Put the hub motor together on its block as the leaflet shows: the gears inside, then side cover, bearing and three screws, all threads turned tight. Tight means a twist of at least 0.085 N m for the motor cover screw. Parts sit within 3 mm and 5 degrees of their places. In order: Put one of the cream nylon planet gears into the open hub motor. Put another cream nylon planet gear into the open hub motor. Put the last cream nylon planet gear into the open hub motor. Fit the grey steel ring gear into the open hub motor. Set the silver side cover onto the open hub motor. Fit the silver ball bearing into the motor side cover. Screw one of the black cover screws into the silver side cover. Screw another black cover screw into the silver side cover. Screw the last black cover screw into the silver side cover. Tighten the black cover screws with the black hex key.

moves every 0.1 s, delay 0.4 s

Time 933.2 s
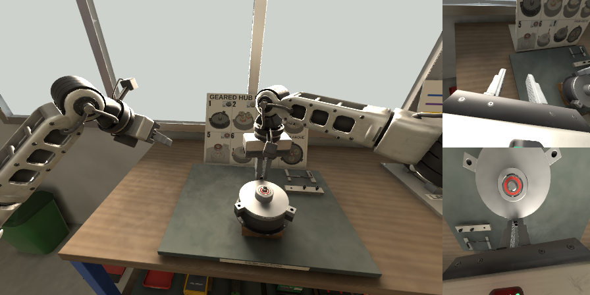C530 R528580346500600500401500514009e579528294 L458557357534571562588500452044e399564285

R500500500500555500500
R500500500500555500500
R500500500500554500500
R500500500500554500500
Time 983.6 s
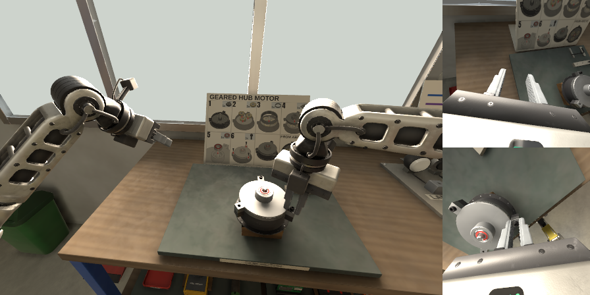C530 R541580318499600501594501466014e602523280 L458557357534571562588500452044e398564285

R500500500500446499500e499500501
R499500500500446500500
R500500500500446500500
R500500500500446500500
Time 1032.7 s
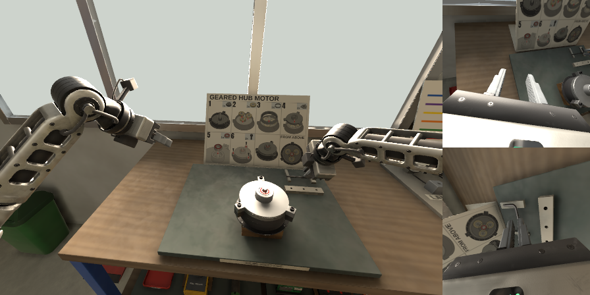C530 R574595369505587549492549413009e604529280 L458557357534571562588500452044e398564285

hold
R501504500501500500500
R503509501
R504514504e496504504
R502516506
R501512506
R500507504501500500500
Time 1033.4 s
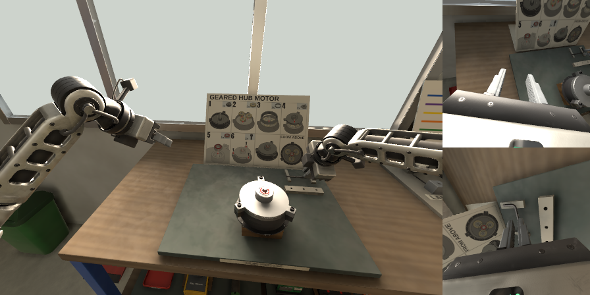C530 R575597369505587550492550414009e604530280 L458557357534571562588500452044e399564285

R500503502
hold
hold
R500501500500500500491
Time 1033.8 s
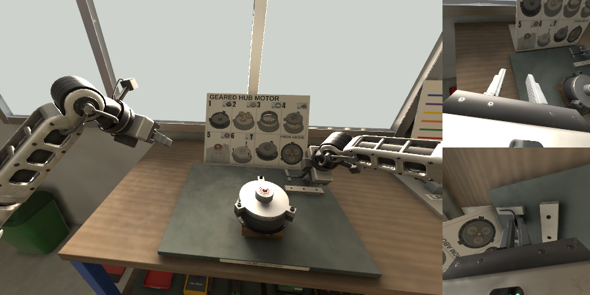C530 R575602372505586550492551414009e602532282 L458557357534571562588500452044e399564285

hold
hold
hold
hold
hold
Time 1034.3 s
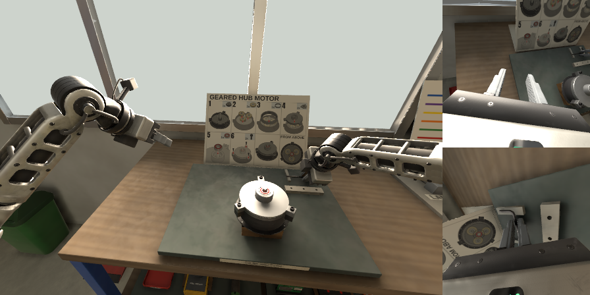C530 R575602372505586551492551414004e602532282 L458557357534571562588500452044e399564285

R500496500
R500489500500498499500
R499480500501489496500
R496475499502479491500
R492473497504471487500
R489475495505465484500
R487479494506463483500e508488491
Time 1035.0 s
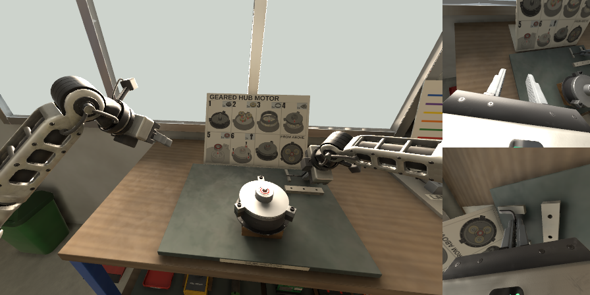C530 R575599372504586551496551414004e603530281 L458557357534571562588500452044e398564285

R486483494506463482500
R485485494507464482500
R484486494508464482500
R484488493509464481500
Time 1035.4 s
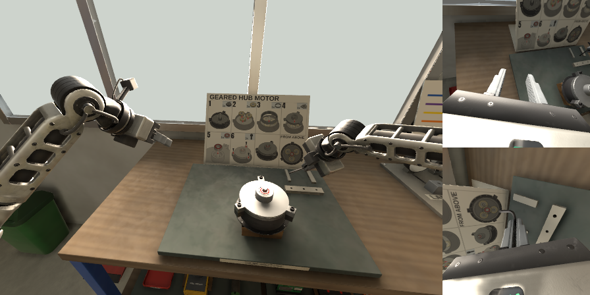C530 R571588370497582557546552427004e607525277 L458557357534571562588500452044e399564285

R484489493510464481500
R484489493511464482500e505495493
R484490493512465482500e504495494
R484491493513466481500e504499495
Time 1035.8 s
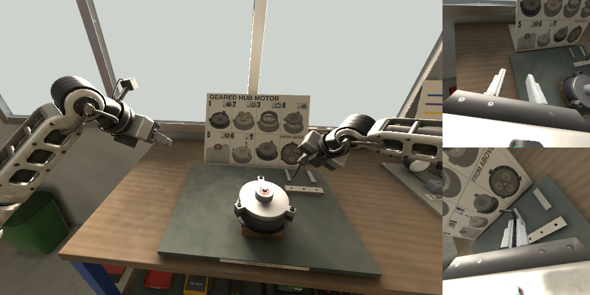C530 R564581367486578561588538471004e610523273 L458557357534571562588500452044e399564285

R484492493514466481500e504499495
R484493493515466481500e504500495
R484493493517466482500e504503496
R483493493518466482500e504503496
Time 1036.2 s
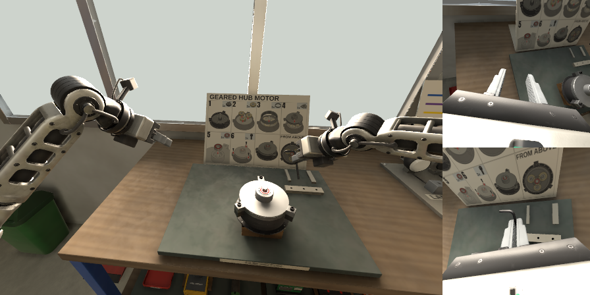C530 R557577364474573564596510527004e612521271 L458557357534571562588500452044e399564285

R483494493518467482500
R483494493519468482500
R483494493521468483500
R483495492522468483500
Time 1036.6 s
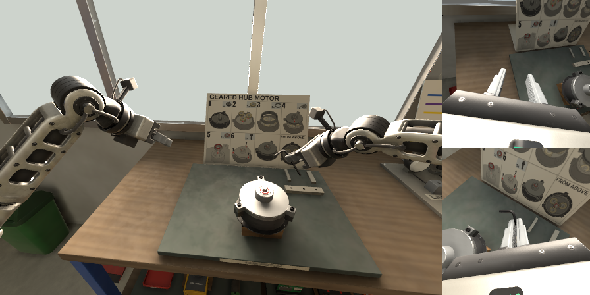C530 R549573360459565563562469572004e613522269 L458557357534571562588500452044e399564285

R483496492523469484500
R483496493524470485500
R484497493524472486500
R486499494521476488500
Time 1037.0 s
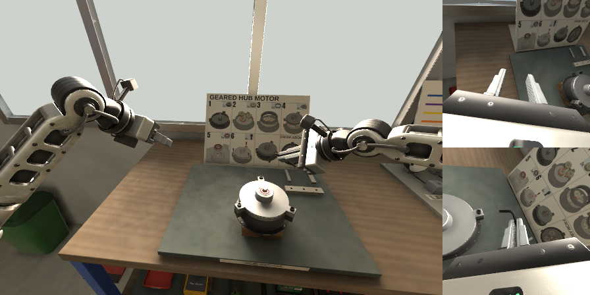C530 R542571358447560560518439577004e615526268 L458557357534571562588500452044e399564285

R489500495517481491500
R493501497511488494500
R497502498506493497500
R498502499503497499500
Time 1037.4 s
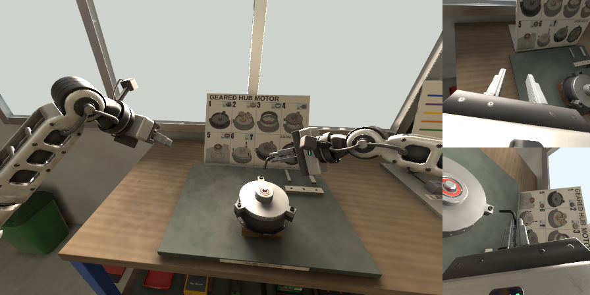C530 R535569354434553554473417548004e615534268 L458557357534571562588500452044e398564285

hold
R500500500
hold
hold
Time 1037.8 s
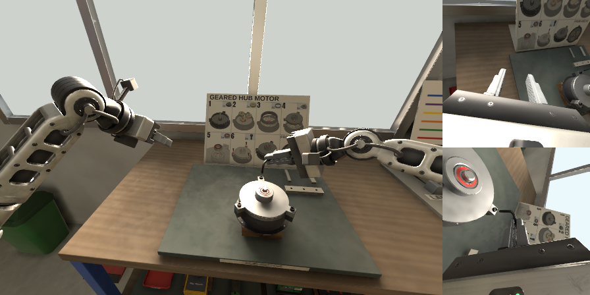C530 R532570353429550550460413530004e615537268 L458557357534571562588500452044e398564285

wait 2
R503501501502505500500
R504501500504510500500
R502501499e502487497 Le500501500
R500503499501502500500
R500504500
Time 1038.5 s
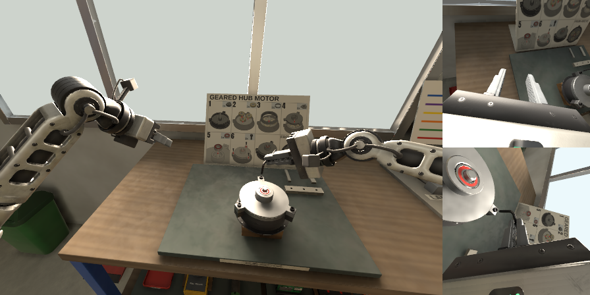C530 R532570353430550551460413530004e615536268 L458557357534571562588500452044e398564285

R500503500
R500502501
R499502501
hold
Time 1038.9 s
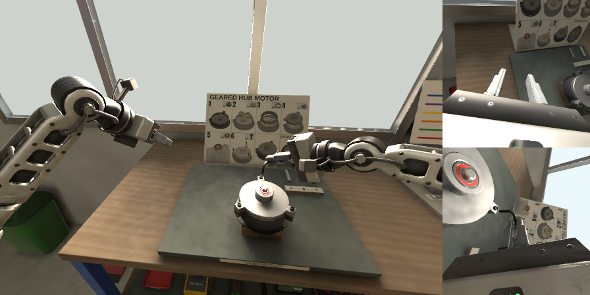C530 R533571353435548559463412530004e616533267 L458557357534571562588500452044e399564285

R500501500
R500501500
R500501500
hold
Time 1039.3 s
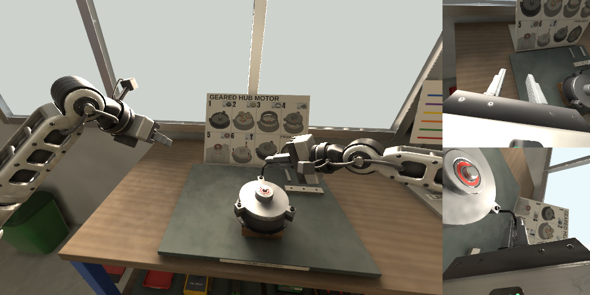C530 R533572353435548559463412530004e616533267 L458557357534571562588500452044e399564285

hold
hold
hold
hold
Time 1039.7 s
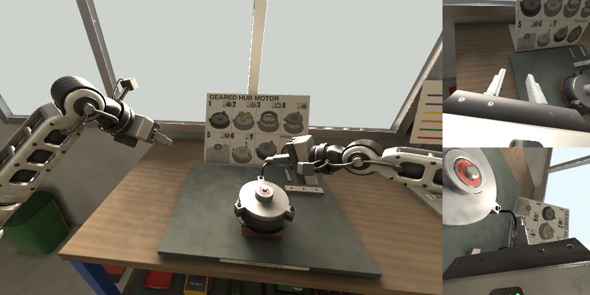C530 R533572353435548559463412530004e616533267 L458557357534571562588500452044e399564285

R502501499500505500500e501498499
R503501497500510500500e502497497
R502501496500513500500
R503501497499516500500e502523496 Le500501500
R504500496499518501500
R504500496500518501500
R503500497500514500500
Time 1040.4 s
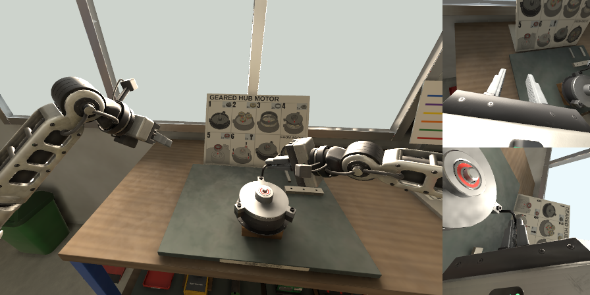C530 R534573352441548565465412533004e616534266 L458558357534571562588500452044e399564285

R501499499500508500500
R500500500500500500500
R498501502500491500500
R498501503500488500500
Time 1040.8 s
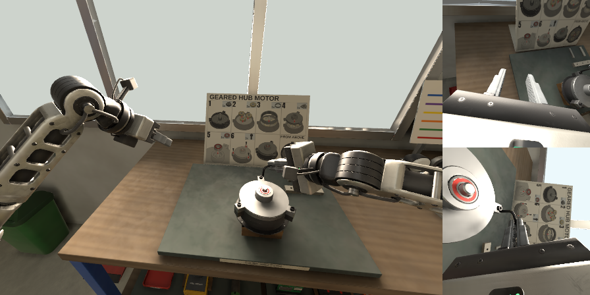C530 R535573351459548578476412541004e616543266 L458557357534571562588500452044e399564285

R498499502500490500500
R499499501500494500500
hold
R500500500500499500500
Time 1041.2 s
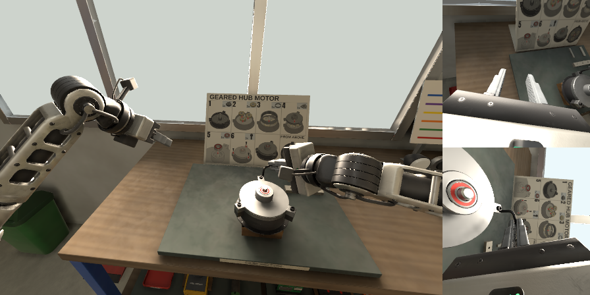C530 R535573351456548576474412540004e617541266 L458557357534571562588500452044e399564285

hold
hold
R500495500
R499490500500499500500
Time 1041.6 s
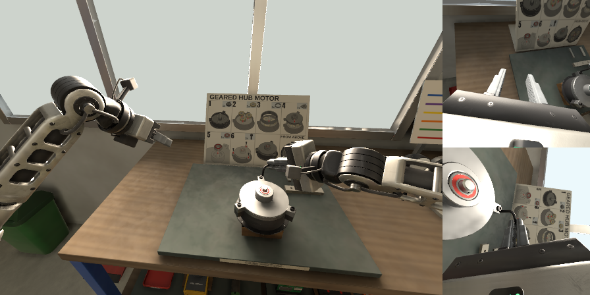C530 R535573352450548572471412538004e617540265 L458557357534571562588500452044e399564285

R496489497500495500500
R493492494500490500500
R490494492500486500500
R488495490500483500500
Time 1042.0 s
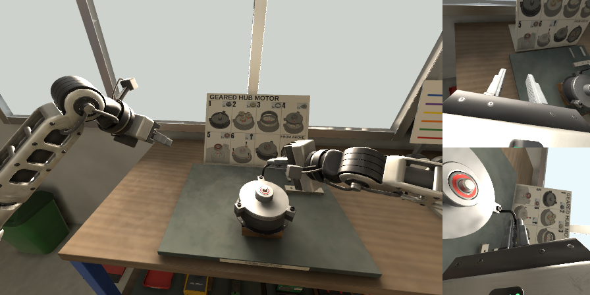C530 R535571352450548572471412538004e617538265 L458557357534571562588500452044e399564285

R487496489500482500500
R486497489501482500500
R485499489501481500500
R485499488500481500500
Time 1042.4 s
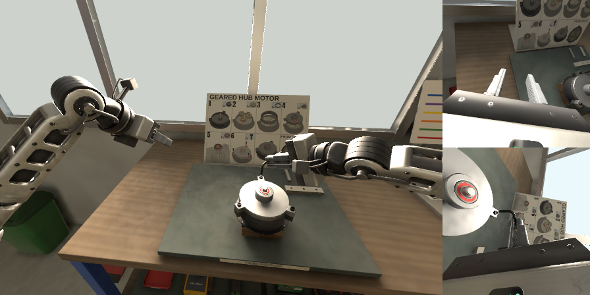C530 R530568348436548560464412531004e617533265 L458557357534571562588500452044e399564285

R486499488500481500500
R486499488500481500500
R486500488500481500500
R485500489501481500500e488507513
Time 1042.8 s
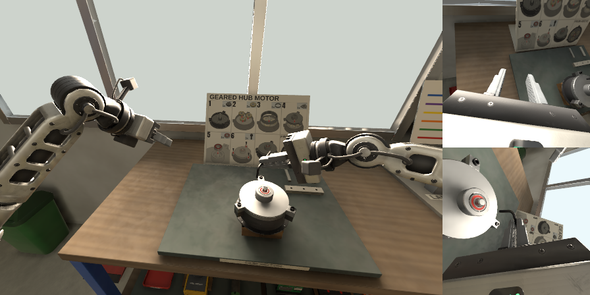C530 R525567344424548543457412521004e615538268 L458557357534571562588500452044e399564285

R486501489501482500500e486505515
R486501489500482500500e485504515
R486501489500482500500
R486501489500482500500
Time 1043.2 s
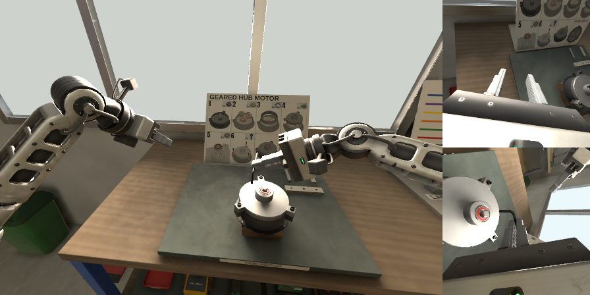C530 R519566339414548520453412508004e611543273 L458557357534571562588500452044e399564285

R486503488500482500500
R487504489500482500500
R489504491500485500500
R491504493500489500500
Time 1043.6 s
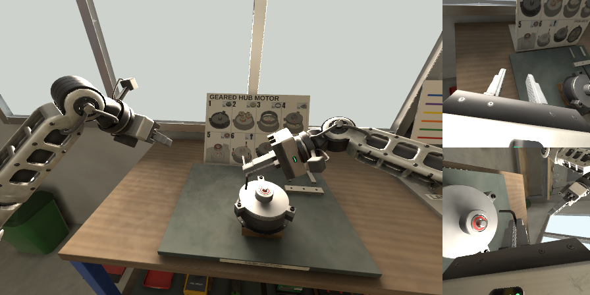C530 R513567334412547495453412494004e603545280 L458557357534571562588500452044e399564285

R494503496500492500500
R497503498
R499502499500498500500
hold
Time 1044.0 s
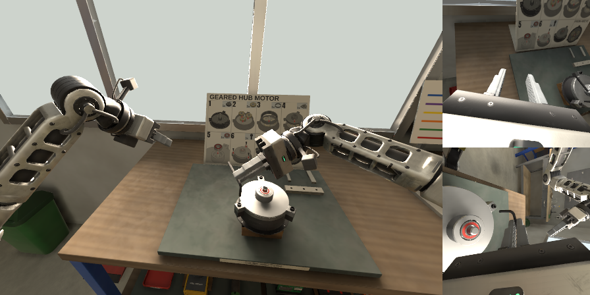C530 R507568329416547474456412483004e595546286 L458557357534571562588500452044e399564285

hold
hold
hold
hold
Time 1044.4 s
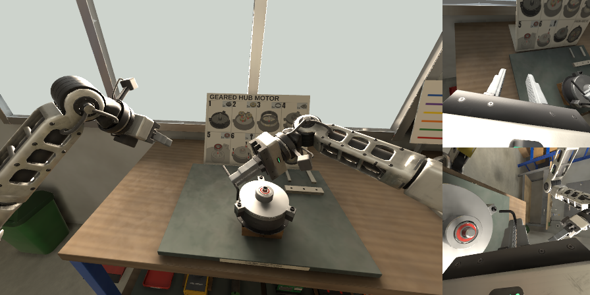C530 R506569328418547468457412480004e593547287 L458557357534571562588500452044e399564285

hold
R500500500500499500500
R499500499500497500500
R498500499500494500500
R497499499499491500500e482509507
R496499498499488500500e472520509
R497501498499487501500e466526508
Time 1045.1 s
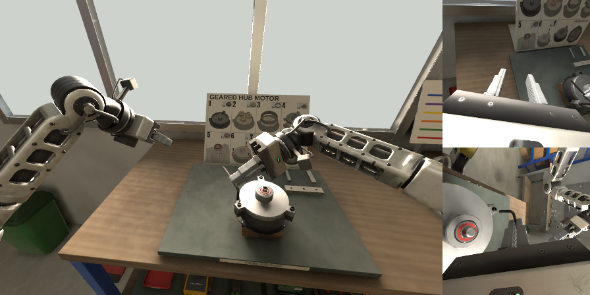C530 R506569328418547467458412479004e592547287 L458557357534571562588500452044e399564285

R498500499499489501500e466524505
R498501498499492500500e471518503
R498501498500495500500e480511502
R499501499500497500500e488506501
